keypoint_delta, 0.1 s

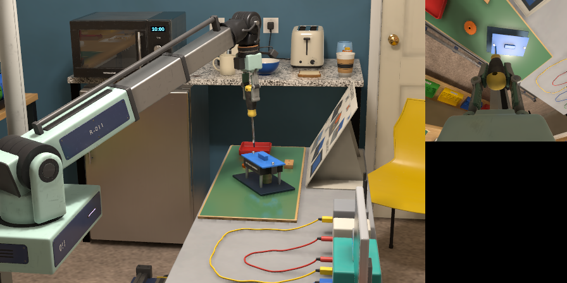R 111 494 2172, 6 100 -1, 54 -4 -84, 32. Base. Camera 779, -1 28 96, 100 2 0

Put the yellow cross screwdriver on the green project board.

R449492473568493465529491517 B500500500
